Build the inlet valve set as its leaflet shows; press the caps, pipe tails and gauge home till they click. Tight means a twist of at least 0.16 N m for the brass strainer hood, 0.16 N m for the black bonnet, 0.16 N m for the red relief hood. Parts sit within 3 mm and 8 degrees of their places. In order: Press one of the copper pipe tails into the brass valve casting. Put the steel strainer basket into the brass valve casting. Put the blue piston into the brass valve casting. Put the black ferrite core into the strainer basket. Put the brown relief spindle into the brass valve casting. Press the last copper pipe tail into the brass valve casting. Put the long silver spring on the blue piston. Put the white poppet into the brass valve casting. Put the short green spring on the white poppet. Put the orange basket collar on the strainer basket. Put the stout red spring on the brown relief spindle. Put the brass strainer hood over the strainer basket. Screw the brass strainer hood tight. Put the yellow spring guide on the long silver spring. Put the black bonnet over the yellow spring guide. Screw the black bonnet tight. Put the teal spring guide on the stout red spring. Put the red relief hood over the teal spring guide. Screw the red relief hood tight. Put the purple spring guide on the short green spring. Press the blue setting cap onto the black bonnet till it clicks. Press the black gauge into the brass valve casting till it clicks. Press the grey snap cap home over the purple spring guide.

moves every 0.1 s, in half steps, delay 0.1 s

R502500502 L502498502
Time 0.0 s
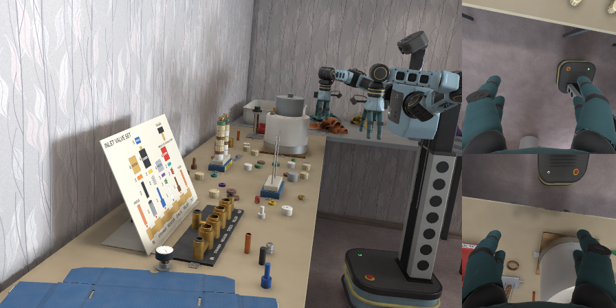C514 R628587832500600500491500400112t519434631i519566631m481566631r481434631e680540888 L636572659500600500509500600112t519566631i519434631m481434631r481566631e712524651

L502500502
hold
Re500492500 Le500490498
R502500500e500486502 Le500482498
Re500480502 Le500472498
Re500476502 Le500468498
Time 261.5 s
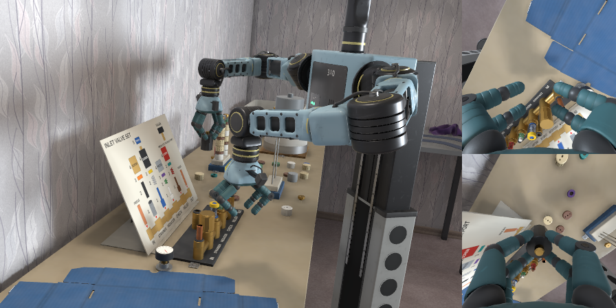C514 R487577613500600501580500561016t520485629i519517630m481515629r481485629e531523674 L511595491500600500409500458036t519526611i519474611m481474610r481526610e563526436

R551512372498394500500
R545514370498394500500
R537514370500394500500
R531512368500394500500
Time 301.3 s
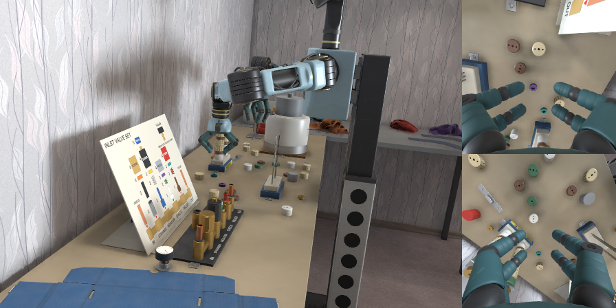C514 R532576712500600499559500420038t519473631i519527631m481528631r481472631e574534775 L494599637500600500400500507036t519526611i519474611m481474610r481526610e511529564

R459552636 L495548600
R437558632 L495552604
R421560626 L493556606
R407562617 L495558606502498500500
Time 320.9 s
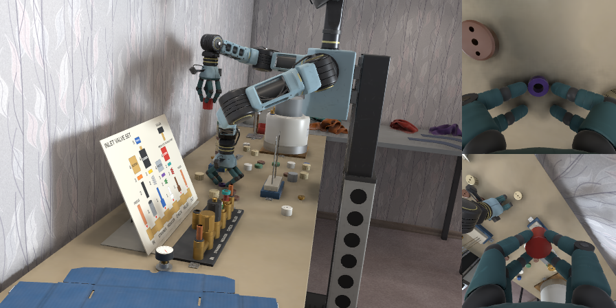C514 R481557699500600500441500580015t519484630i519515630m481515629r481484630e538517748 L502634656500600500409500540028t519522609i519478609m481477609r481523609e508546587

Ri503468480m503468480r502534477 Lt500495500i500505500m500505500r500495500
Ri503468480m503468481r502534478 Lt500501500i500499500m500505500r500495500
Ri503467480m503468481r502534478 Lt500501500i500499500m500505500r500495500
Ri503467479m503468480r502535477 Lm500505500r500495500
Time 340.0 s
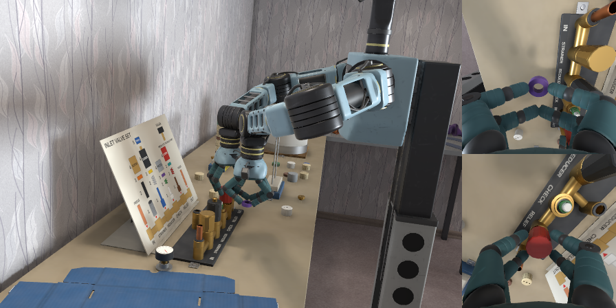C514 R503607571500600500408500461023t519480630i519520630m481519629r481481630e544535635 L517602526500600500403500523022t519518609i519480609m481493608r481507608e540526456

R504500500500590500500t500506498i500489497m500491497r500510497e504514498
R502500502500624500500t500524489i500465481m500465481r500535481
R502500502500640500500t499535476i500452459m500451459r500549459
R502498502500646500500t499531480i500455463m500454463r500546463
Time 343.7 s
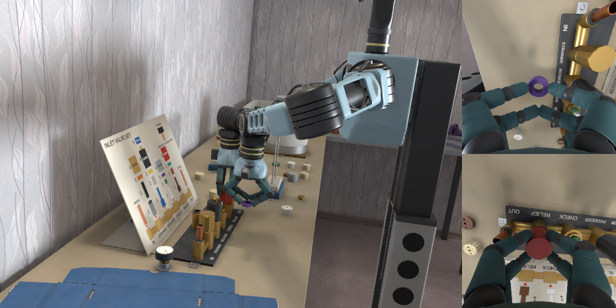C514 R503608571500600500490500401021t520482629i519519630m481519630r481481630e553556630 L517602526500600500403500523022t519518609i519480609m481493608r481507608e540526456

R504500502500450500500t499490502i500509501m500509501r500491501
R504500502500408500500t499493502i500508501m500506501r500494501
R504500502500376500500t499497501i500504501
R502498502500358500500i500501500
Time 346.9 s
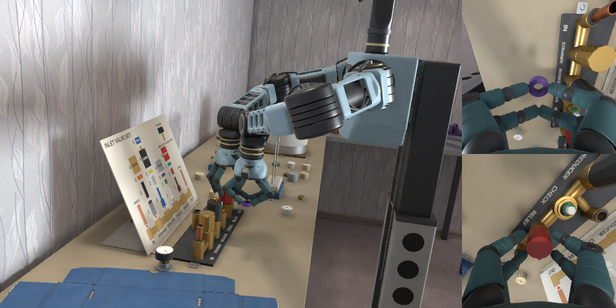C514 R503608571500600500413500451038t518473631i519527631m481527631r481473631e544535634 L517602526500600500403500523022t519518609i519480608m481493608r481507608e540526456

R504498500500502500500t500506500i500495500m500495500r500506500
R504498500500504500500t500504499i500494499m500494499r500506499
Rt500519494i500472490m500472490r500528490
R504500500500512500500t500505500i500496500m500496500r500504500
R504500502500548500500t500502501i500504501m500504501r500498501
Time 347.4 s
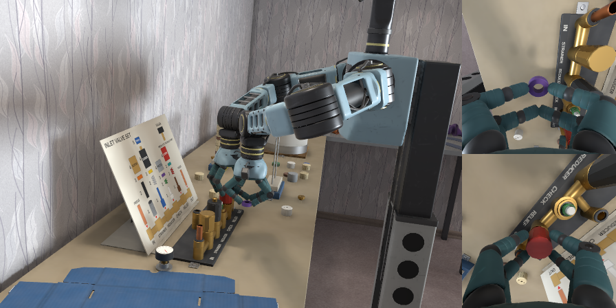C514 R503608571500600501412500452019t519482629i519518629m481517629r481483629e544535634 L517602526500600500403500523022t519518609i519480608m481493608r481507608e540526456

R504498502498592500500t500511496i500481493m500481493r500520492
R502500502498626500500t500528484i500458473m500458472r500542472
R502500502498644500500t500536475i500449455m500448454r500550455
R502498502500650500500t500532479i500453460m500452459r500546460
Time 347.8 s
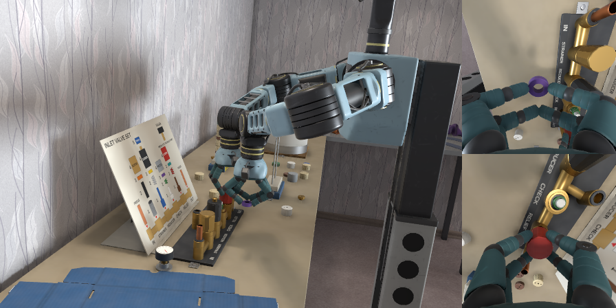C514 R503608571500600500400500497015t519485629i519516629m481516629r481485629e544536634 L517602526500600500403500523022t519518609i519480608m481493608r481507608e540526456

R504498502500652500500t499529482i500456464m500456464r500544463
R504498500500652500500t498527484i500458467m500458467r500542467
R504498500500652500500t498526485i500459469m500460469r500541469e506522496
R504498500500652500500t498525486i500460471m500460471r500540470
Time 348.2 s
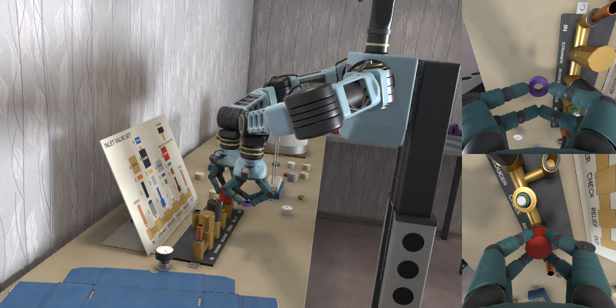C514 R503608571500600500429500571015t520485628i519516629m481515629r481485629e545538634 L517602526500600500403500523022t519518609i519480608m481493608r481507608e540526456

R502498500500652500500m500461471r500539471
R502498500500652502500t498524487i500461472m500461472r500539472
R502498502500652502500i500461473m500462473
R502498502500652502500
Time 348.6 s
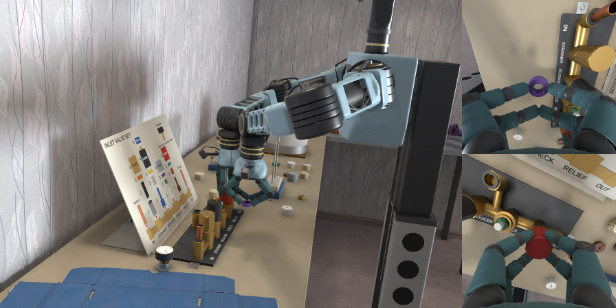C514 R503608571500600500503500600015t520485629i519516629m481515629r481485629e546542634 L517602526500600500403500523022t519518609i519480608m481493608r481507608e540526456

R502498502500652500500
R502498502500652500500
R502498502500652500500
R502498502500652500500
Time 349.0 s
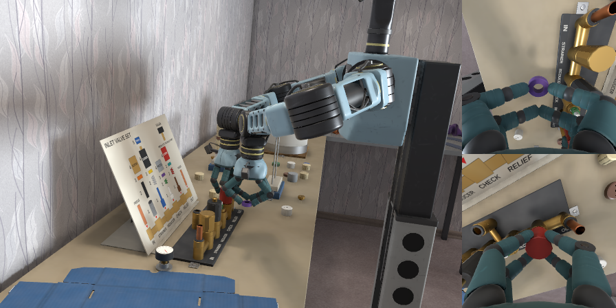C514 R503608571501600500575500566015t520485629i519516629m481515629r481485629e547544634 L517602526500600500403500523022t519518609i519480608m481493608r481507608e540526456

R502498502500652500500e510526492
R504498502500652500500
R504498502500652500500 Li500503500
R504498502502652500500
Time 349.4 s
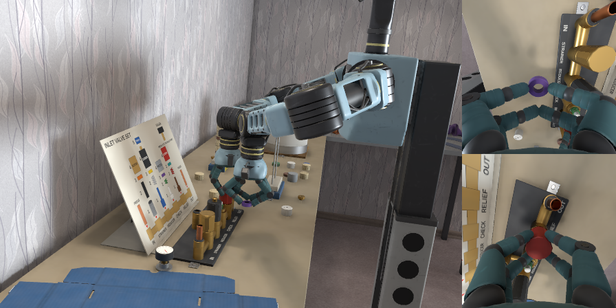C514 R503608571500600499600500490015t520485629i519516629m481515629r481485629e549548633 L517602526500600500403500523022t519518609i519480608m481493608r481507608e540526456

R504498502502652500500
R504498502502652500500
R504498502500652500500
R504498502500652500500
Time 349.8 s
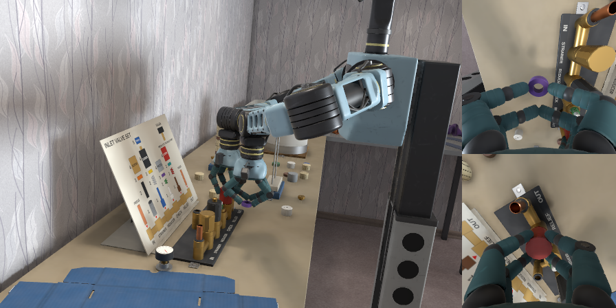C514 R503608571500600500561500421015t520485629i519516629m481515629r481485629e551552632 L517602526500600500403500523022t519518609i519480610m481493608r481507608e540526456

R504498502500644500500e516528484
R504498502500606500500
R504498502500564500500
Rt498523488i501461473m501462473r501539473
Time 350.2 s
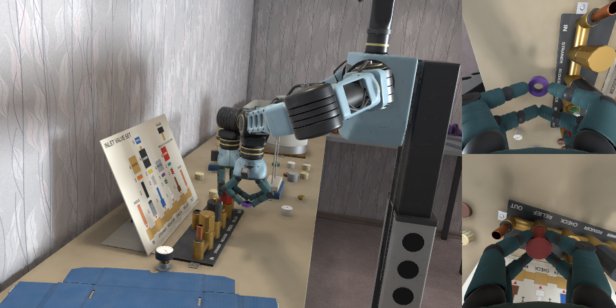C514 R503608571500600500495500400015t520485629i519516629m481515629r481485629e553556630 L517602526500600500403500523022t519518609i519480610m481493608r481507608e540526456

Ri501461473m501462473r501539473
Ri501461473m501462473r501539473
Ri501461473m501462473r501539473
Rt499518491i501469481m501469481r501531481
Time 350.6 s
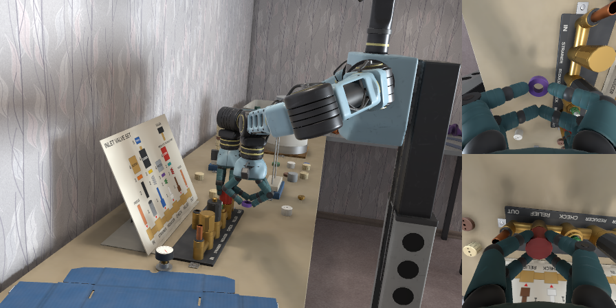C514 R503608571500600500487500401015t519484629i519516629m481515629r481485629e553556630 L517602526500600500403500523022t519518609i519480610m481493608r481507608e540526456

R504498502500496500500t500506498i500488496m500489496r500512496
Rt500499500i500501500m500501500r500499500
R504498502500494500500t500497500i500503500m500503500r500497500
R504498502500494500500t500495500i500504500m500504500r500496500
R504498502500492500500t499491501i500507500m500508500r500491500
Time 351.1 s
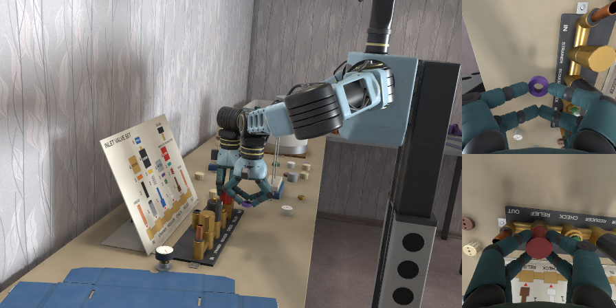C514 R503608571500600500489500401021t520482629i519519630m481519630r481482630e553556630 L517602526500600500403500523022t519518609i519480610m481493608r481507608e540526456

R504498502500486500500t499491502i500509501m500510501r500490501
R504498500500450500500t499494502m500509501
R502500500500406500500i500503501m500504501r500497501
R502500502500372500500
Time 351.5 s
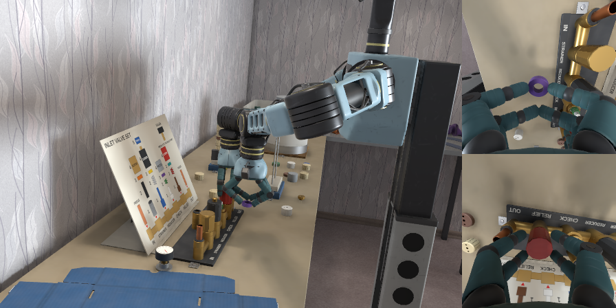C514 R504608571500600500503500400038t519473631i519527631m481528631r481473631e552555631 L517602526500600500403500523022t519518609i519480610m481493608r481507608e540526456

R502498502500356500500m500499500
R502498502500350500500 Li500504497
R502498502500348500500
R502498502500346500500
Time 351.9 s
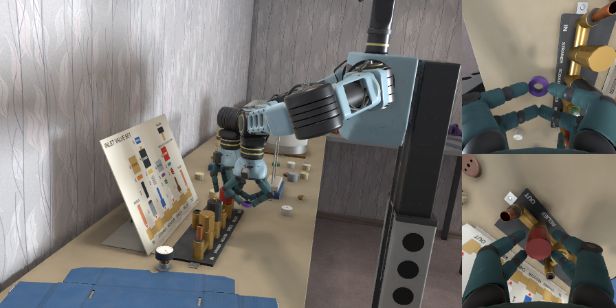C514 R504608571500600500571500430038t519472631i519527631m481528631r481473631e550550633 L517602526500600500403500523022t519518609i519480609m481493608r481507608e540526456

R502498502500346500500
R502498502500346500500
R502498502500346500500
R504498502500346498500
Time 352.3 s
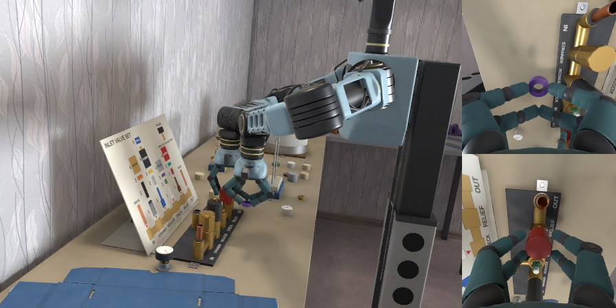C514 R504608571500600500600500505038t519472631i519527631m481528631r481473631e548546634 L517602526500600500403500523022t519518609i519480609m481493608r481507608e540526456

R504500502500346498500e494484500
R502498502498346500500
R502500502498346500500
R502498502498346500500
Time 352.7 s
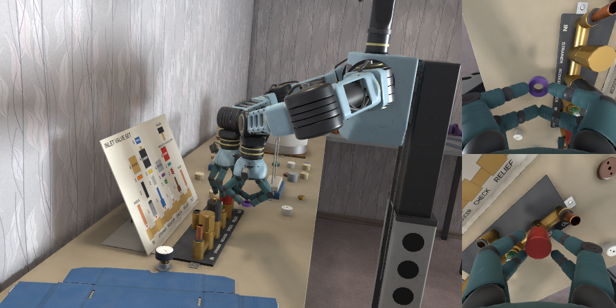C514 R504608571501600500563499577038t519472631i519527631m481528631r481473631e547543634 L517602526500600500403500523022t519518609i519480609m481493608r481507608e540526456

R502498502500346500500
R502498502500346500500
R502498500498346500500
R502498500498346500500
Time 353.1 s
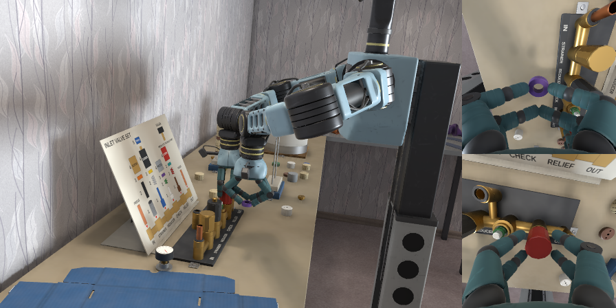C514 R503608571500600500486500599038t519472631i519527631m481528631r481473631e545540634 L517602526500600500403500523022t519518609i519480609m481493608r481507608e540526456

R502498502498346500500
R502498502500346500500
R504500502500346500500
R502498502500344500500
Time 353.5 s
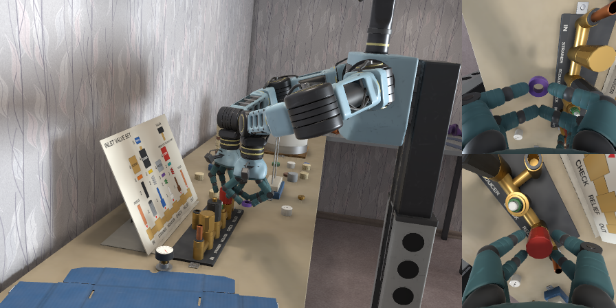C514 R503608571500600500417500556038t519472631i519527631m481528631r481473631e544537634 L517602526500600500403500523022t519518609i519480609m481493608r481507608e540526456

R502500502498344500500
R502498502498346500500
R502498502500354500500
R502498502500392500500
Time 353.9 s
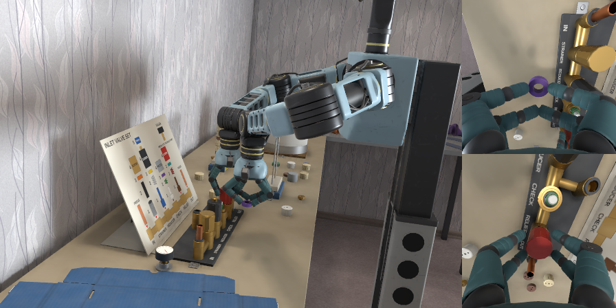C514 R504608571500600500403500476038t519472631i519527631m481528631r481473631e544535634 L517602526500600500403500523022t519518609i519480609m481493608r481507608e540526456

R504500502500436500500
hold
hold
R502498500
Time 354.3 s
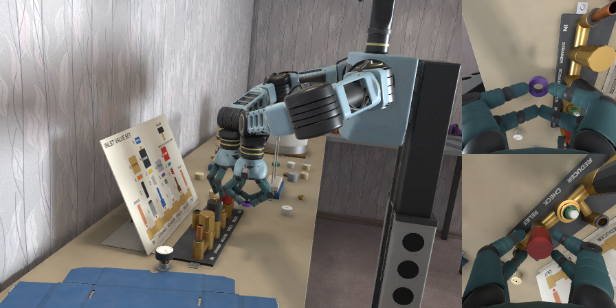C514 R504608571500600500418500443038t519472631i519527631m481528631r481473631e544534634 L517602526500600500403500523022t519518609i519480609m481493608r481507608e540526456

hold
hold
R502498502500502500500t500506500i500494500m500495500r500506500
R500498502500504500500t500504499i500494499m500494499r500506499
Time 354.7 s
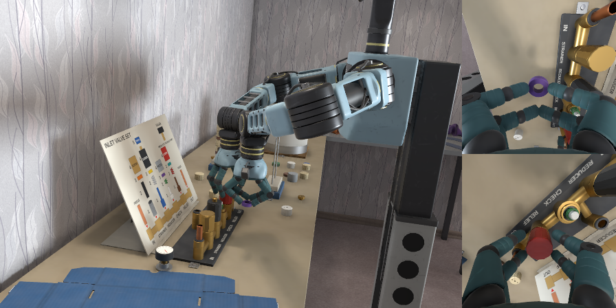C514 R504608571500600500418500442038t519473631i519527631m481527631r481473631e544534634 L517602526500600500403500523022t519518609i519480609m481493608r481507608e540526456

R500498502500506500500t500519494i500472490m500472491r500528490
R500500502500512500500t500505500i500495500m500496500r500505500
R502500502500546500500t500500501i500503501m500503501r500497501e502512498
R502498502500586500500t500513495i500478490m500480491r500523490
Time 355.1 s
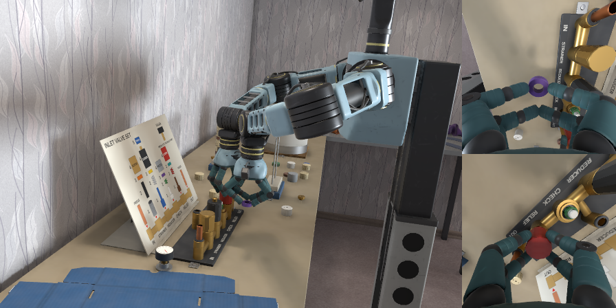C514 R503608571500600500416500446021t519481630i519518630m481518630r481481630e544535634 L517602526500600500403500523022t519518609i519480609m481493608r481507608e540526456

R502500502500620500500t500529483i500457470m500458471r500544469
R502500502500636502500t500536475i500450454m500450455r500550454
R502498502500640502500t499532479i500453459m500454461r500547458
R504498500500642502500t498530481i500455461m500456464r500546460
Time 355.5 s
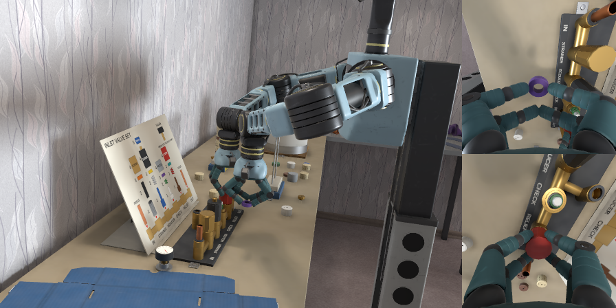C514 R503608571500600500400500504014t520485628i519515629m481514629r481484629e544537634 L517602526500600500403500523022t519518609i519480609m481493608r481507608e540526456

R504498500500644500500t498529482i500455463m500457465r500545462
R502498500500644500500i500456463
R502498500500644500500t499529483i500456464m500457466r500545463
R502498500500644500500m500458466
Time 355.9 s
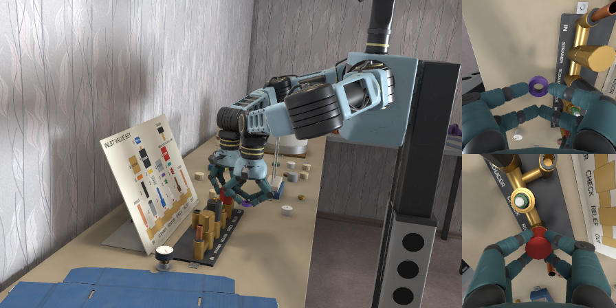C514 R503608571501600500431500572014t520485628i519515629m481515629r481484629e545539634 L517602526500600500403500523022t519518609i519480609m481493608r481507608e540526456

R502498500500644502500
R502498500500644502500e508520500
R502498500500644502500t498528484i500457465m500458467
R502498500500644502500
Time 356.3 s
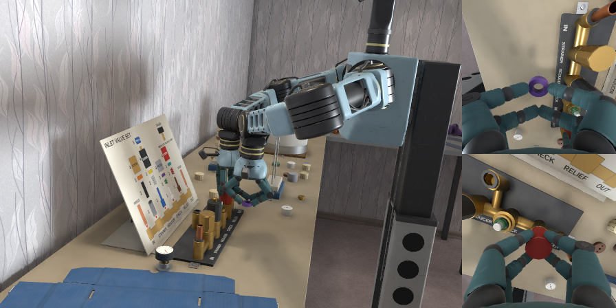C514 R503608571500600500501500600014t520485628i519515629m481515629r481484629e546541634 L517602526500600500403500523022t519518609i519480609m481493608r481507608e540526456

R500498500500644500500
R500498502500644500500t498527484m500458468r500544464
R500498502500644500500
R500498502502644502500
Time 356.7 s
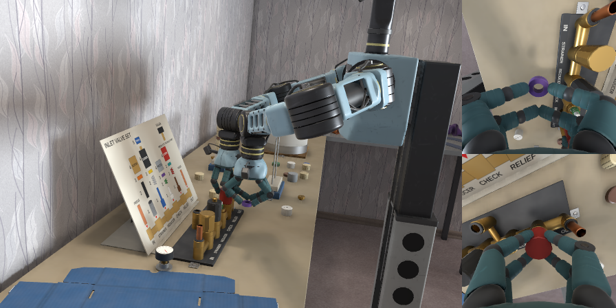C514 R503608571501600500571500570014t520485628i519515629m481515629r481484629e547544634 L517602526500600500403500523022t519518609i519480609m481493608r481507608e540526456

R502498502502644502500
R502498502502644502500
R502498502500644502500e510526492
R502498502500644500500
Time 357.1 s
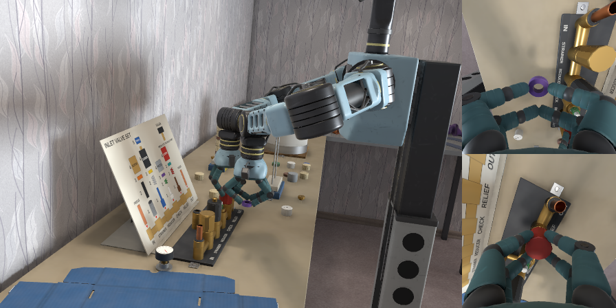C514 R503608571500600500600500501014t519485628i519515629m481515629r481484629e548547633 L517602526500600500403500523022t519518609i519480609m481493608r481507608e540526456

R502498502500644500500
R502498502502644500500
R502498502502644500500
R502498502502644500500
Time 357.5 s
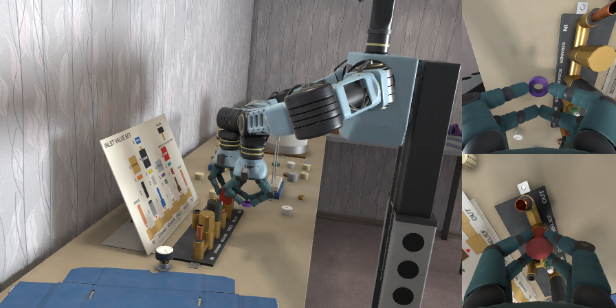C514 R503609571500600500572500431014t519485628i519515629m481515629r481484629e550551632 L517602526500600500403500523022t519518609i519480609m481493608r481507608e540526456

R502498502500644500500m501458467r501544464
R502498502500470500500
Rt499530483i501457464r501542465
Ri501455463m501463470r501540466
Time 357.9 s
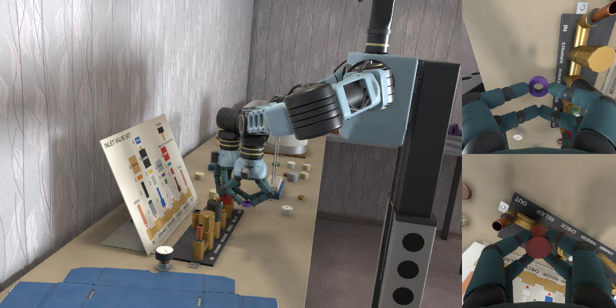C514 R503609571500600500539500408018t520483628i519517630m481511628r481488629e550552632 L517602526500600500403500523022t519518609i519480609m481493608r481507608e540526456

Rt498530482i500454464m500462468
hold
R506498504500498500500t498529483i500455465m500462469r500540467
R506498506500510502500
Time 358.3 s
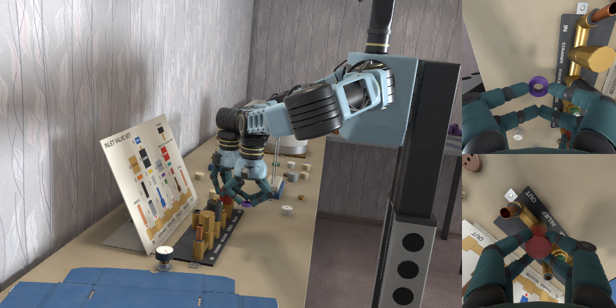C514 R503609571501600500559500420018t521483628i519517630m481511628r481487629e550551632 L517602526500600500403500523022t519518609i519480609m481493608r481507608e539526457

R506498506500520502500t497529484i500456466m500463470r500539468
R506498506500528500500
R506498506500532500500
R506498504500534500500
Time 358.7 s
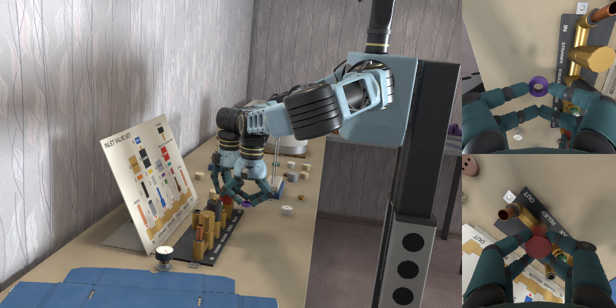C514 R503609571500600500551500414018t521483628i519517630m481511628r481488629e550552632 L517602526500600500403500523022t519518609i519480609m481493608r481507608e539526457

R506498504500530502500
R506498504500522502500i500456467m500464470r500539469
hold
Rt498529484
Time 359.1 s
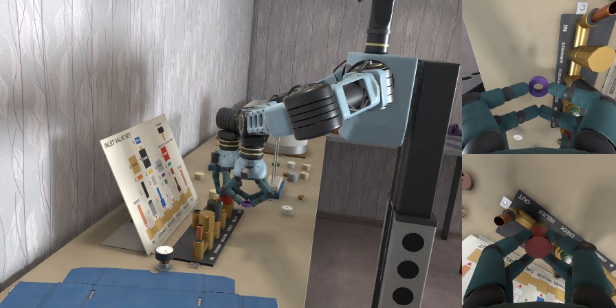C514 R503609571500600500537500407018t521483628i519517630m481511628r481488629e551552631 L517602526500600500403500523022t519518609i519480609m481493608r481507608e539526456

R506498504500502500500
hold
hold
R504498502
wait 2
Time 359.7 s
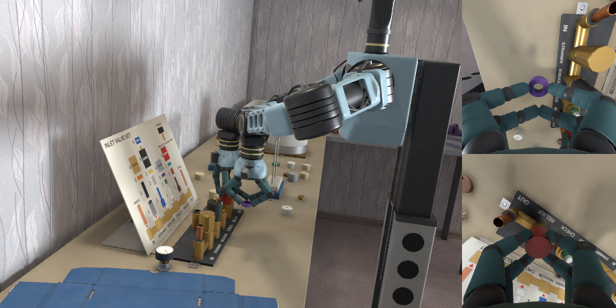C514 R503609571501600500536500407018t521483628i519517630m481511628r481488629e551552631 L517602526500600500403500523022t519518609i519480609m481493608r481507608e539526456

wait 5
Rt498524488i500462476m500469478r500533477
R506498504t499509497i500484494m500487494r500514494
Rt500499500i500501500m500501500r500499500
R506496504t500497500i500503500m500503500r500497500
R506486504t500496500i500504500m500504500r500495500
R508474504t499493501i500506500m500511501r500488501
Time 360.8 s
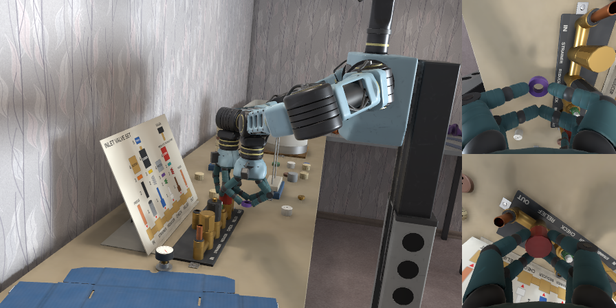C514 R503608571500600500536500407026t521479629i519522630m481515629r481485629e551552631 L517602526500600500403500523022t519518609i519480609m481493608r481507608e540526456

R508462502t498491502i500507501m500514502r500486502
R506460502t498495502i500505501m500514502r500487502
R502470500m500507501r500494501
Rm500501500r500499500
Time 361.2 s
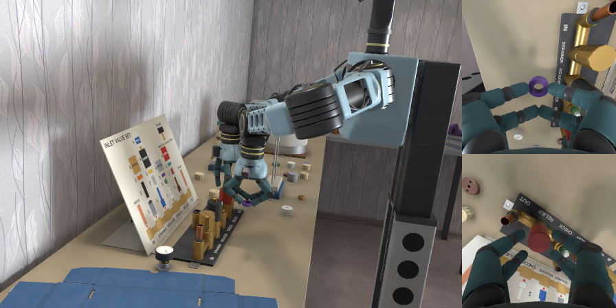C514 R503603571500600500536500407039t519472631i519527631m481529631r481471631e550550632 L517602526500600500403500523022t519518609i519480609m481493608r481507608e540526456

Rr500502500
R504496502t499500500
Rm500499500
hold
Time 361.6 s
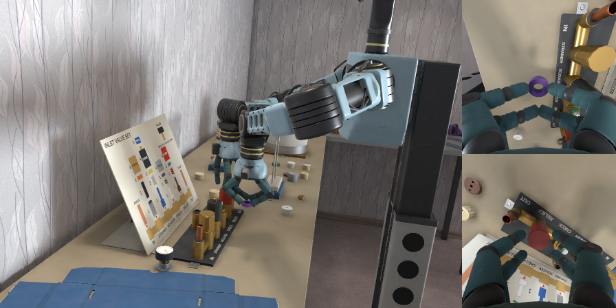C514 R503602571500600500536500407039t519473631i519528631m481528631r481473631e550550632 L517602526500600500403500523022t519518609i519480609m481493608r481507608e540526456

R502494504t500498500i500502500m500501500r500498500 L502498502
R502474512500502500500 L498498508
R502448528500508500500 L496498514
R504432566500518500500r500499500 L492496520
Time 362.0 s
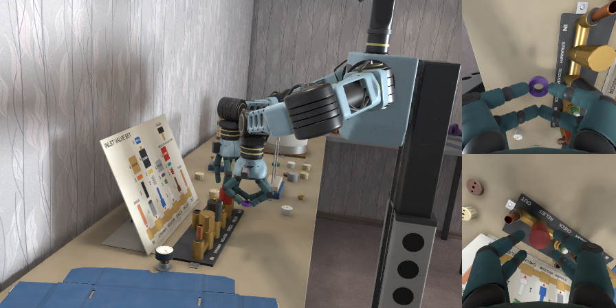C514 R503599572500600500535500406042t519471631i519529631m481528631r481471631e549549634 L517602527500600500403500523022t519518609i519480609m481493608r481507608e539526457

R507428606500528500500 L492496524
R511440638500536500500e525480614 L492496526
R517454658500542500500e539478626 L492496526502500502500
R521470666500544500500 L490496526
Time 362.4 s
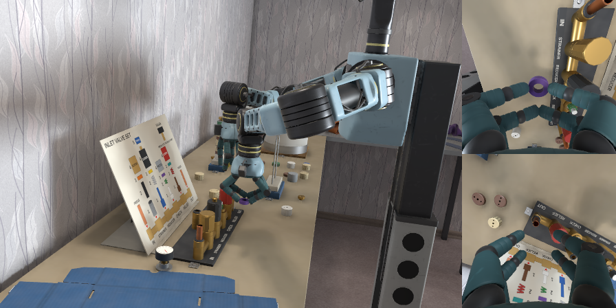C514 R504589591500600500519500402042t519471631i519529631m481528631r481471631e553547649 L515602530500600500403500523022t519518609i519480609m481493608r481507608e536527460

R527480670500546498500 L490498526
R533490670500548498500 L488498530
R537494670502550498500 L486498534502500500500
R543498670502550498500 L484496540
